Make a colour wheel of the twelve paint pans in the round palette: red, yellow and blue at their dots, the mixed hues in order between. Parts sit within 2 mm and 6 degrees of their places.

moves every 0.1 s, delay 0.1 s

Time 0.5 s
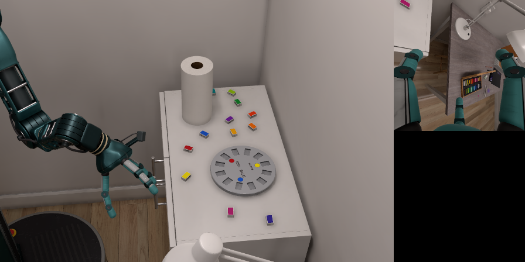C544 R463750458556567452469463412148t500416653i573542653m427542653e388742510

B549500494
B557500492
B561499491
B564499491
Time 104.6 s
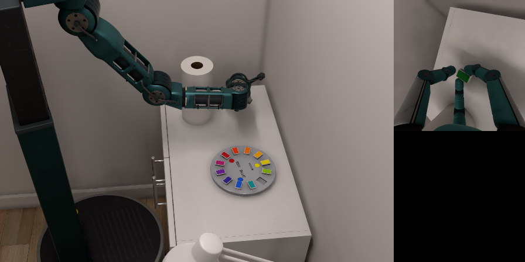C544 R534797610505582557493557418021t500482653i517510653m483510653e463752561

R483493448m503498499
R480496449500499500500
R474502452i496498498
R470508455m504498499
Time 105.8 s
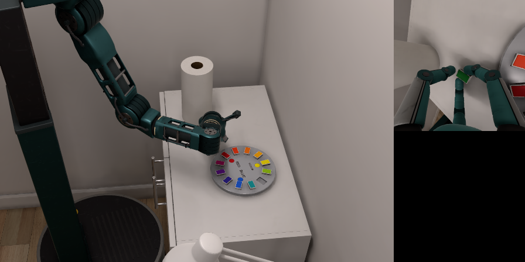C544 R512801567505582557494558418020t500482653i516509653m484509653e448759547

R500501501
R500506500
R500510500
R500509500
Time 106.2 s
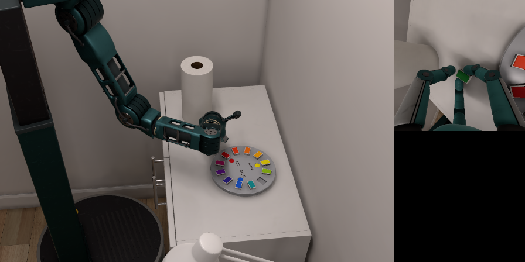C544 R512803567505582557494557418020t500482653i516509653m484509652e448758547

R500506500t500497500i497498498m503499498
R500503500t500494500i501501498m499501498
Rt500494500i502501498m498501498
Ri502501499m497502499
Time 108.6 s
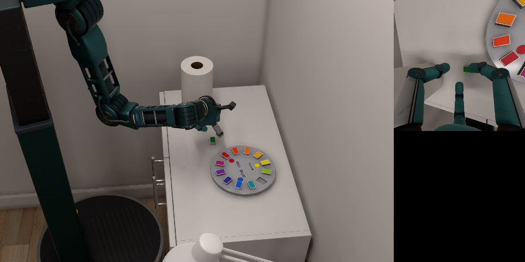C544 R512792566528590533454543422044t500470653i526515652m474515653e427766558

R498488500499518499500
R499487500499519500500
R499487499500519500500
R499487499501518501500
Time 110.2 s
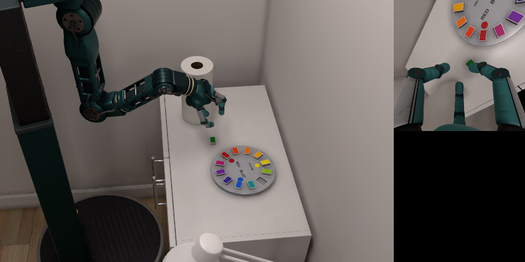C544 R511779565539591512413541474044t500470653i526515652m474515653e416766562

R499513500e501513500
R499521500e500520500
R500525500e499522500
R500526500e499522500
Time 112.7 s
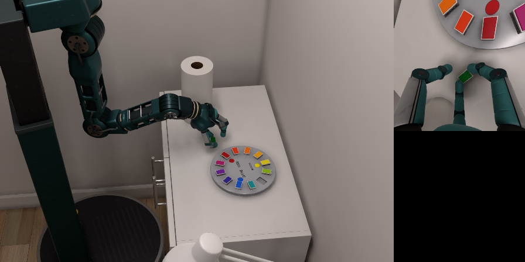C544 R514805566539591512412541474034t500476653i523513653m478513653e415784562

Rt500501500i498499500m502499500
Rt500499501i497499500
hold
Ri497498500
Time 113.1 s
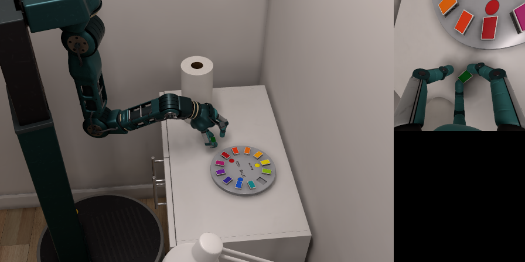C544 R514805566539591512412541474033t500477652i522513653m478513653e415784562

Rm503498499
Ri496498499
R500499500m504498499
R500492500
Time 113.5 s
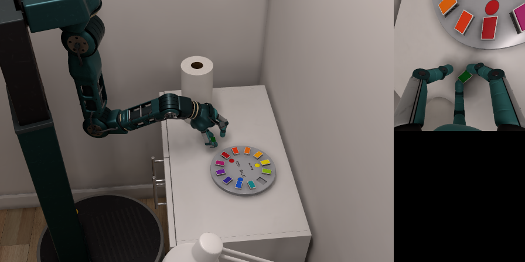C544 R514805566539591512412541474033t500477652i522513653m478513653e415784562

R501483499m504498498
R508477493498495501500i496498498m505497498
R518476485496490502500
R529479478496487503500i495497498
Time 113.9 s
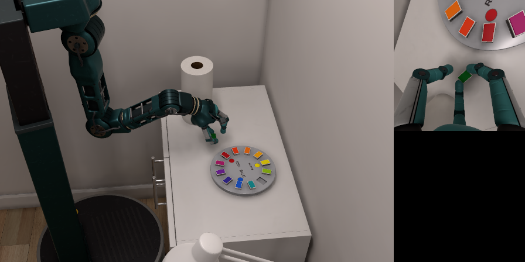C544 R515799565538592512413540471033t500477652i522513653m478513653e420784562

R536484473496485503500m505497498
R539488469497483502500
R538492468498483502500
R536497465499485501500i495497498m506497498
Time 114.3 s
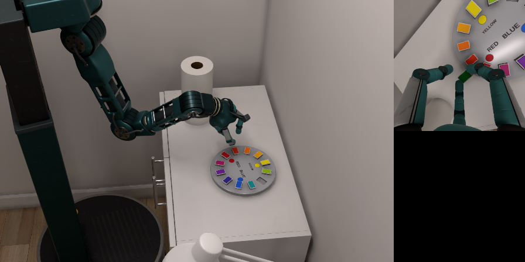C544 R529792554532594514420535451032t500477652i522512653m478513653e443779554

R533501462500486500500
R529504460502487500500
R524507460503488500500
R519509462504490500500i494497497m506496497
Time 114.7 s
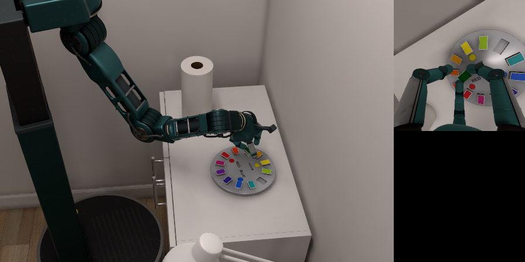C544 R544791539527594521433534435032t500477652i522512653m478513653e461768541

R515509465504491500500
R511508471503491499500
R507508478502492499500i494496498
R504508485501495499500m507496498
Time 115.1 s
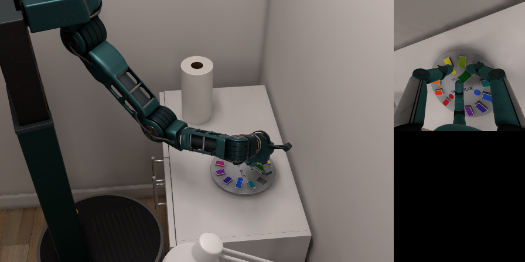C544 R551795523524592531444539427032t500477652i522512652m479512652e472752526

R502506491501497499500i493496498
hold
R500501499500499500500
Rm507496497
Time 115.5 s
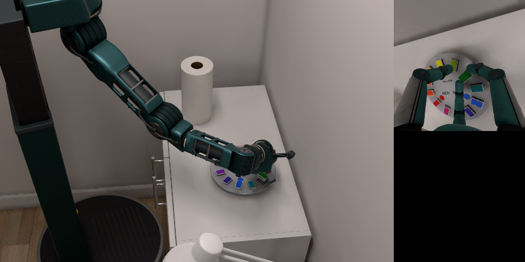C544 R552797520523591534448541425032t500477652i522512653m479512653e474747523

R500500500
R500501500i492496497
R499505500500501500500
R499509500500502500500
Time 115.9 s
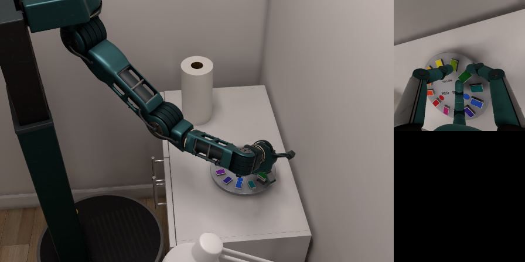C544 R552797520523591534448541425032t500477652i522512653m479512653e474747523

R499509500m508496497
R500507500t500497500i494497497m505497497
R500504500t500493500i498499497m501499497
Ri499499497m500500497
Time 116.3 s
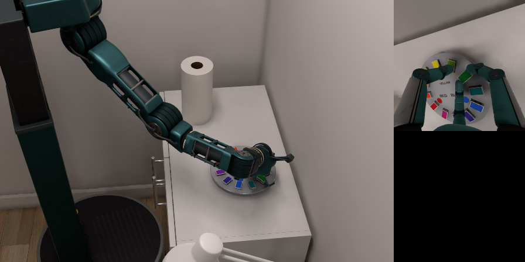C544 R552801519524591533447541426032t500476652i521512653m479512653e474748523

Ri500500498m500500498
Ri500500499m500500499
Ri501501500m499500500
Ri501501500m499501501
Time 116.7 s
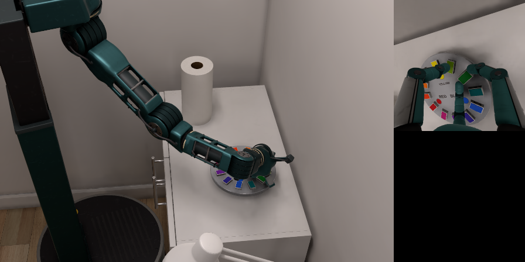C544 R552801519524591533447541426038t500470652i522513651m477513650e474748523

Ri502501500
Ri502501501m498501501
Ri502501502m498501501
Ri502501502
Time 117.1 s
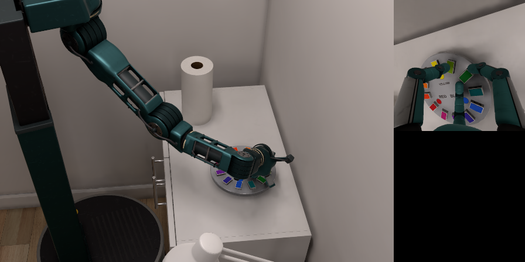C544 R552801519524591533447541426042t500470652i525514652m475514652e474748523

R500498500
R500491500
R500484500t500497500i503502500m497502500
R497480501497501499500t500492500i507504500m492504501
R494478502495501498500t500487500i511506500m489507500
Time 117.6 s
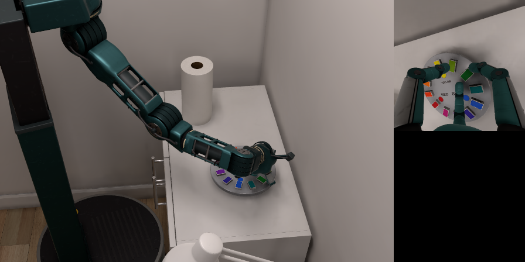C544 R552797519524591533447541426045t500469652i526515653m474515652e474748524

R489475504493500497500t500490500
R484471505492500496500
R478469507492500495500
R474468508493501494500
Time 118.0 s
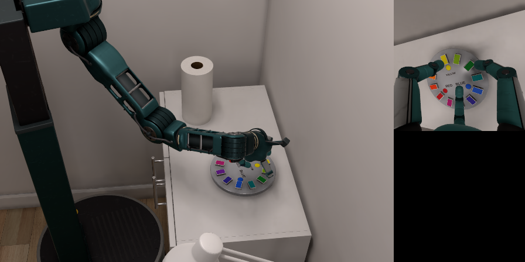C544 R546785521529593522448535422069t500457652i537521653m463521652e466759529

R471470510495502494500
R470474511497503494500
R474481510498502495500
R480487508499501496500
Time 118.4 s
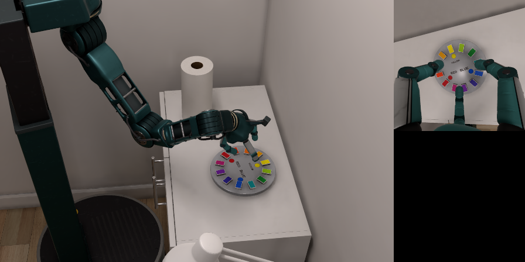C544 R535775524537592515448534421070t500457652i537521653m463522652e460765532

R490493505
R497498501
hold
hold
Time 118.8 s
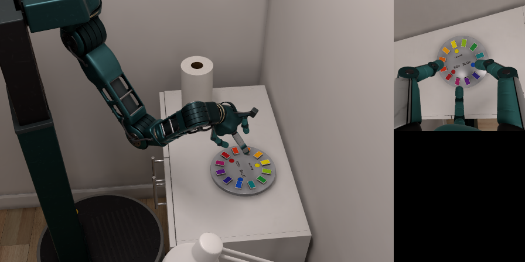C544 R530771526541590513449535421070t500457652i537521653m463522652e456768533

hold
hold
hold
hold
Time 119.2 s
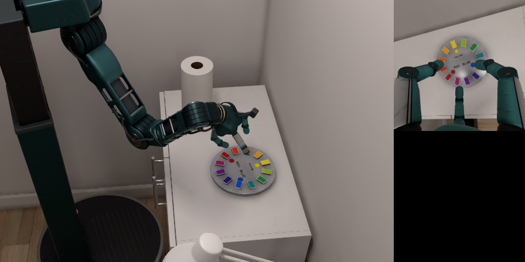C544 R530771526540590514449535421070t500457652i537521653m463522652e457768533

hold
hold
hold
hold
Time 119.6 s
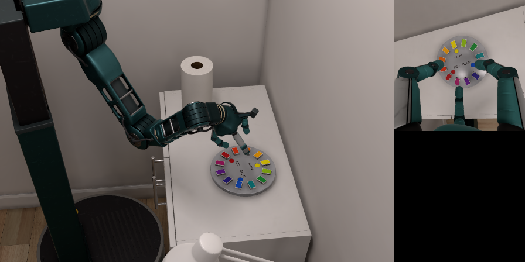C544 R530771526540590514449535421070t500457652i537521653m463522652e457768533

done
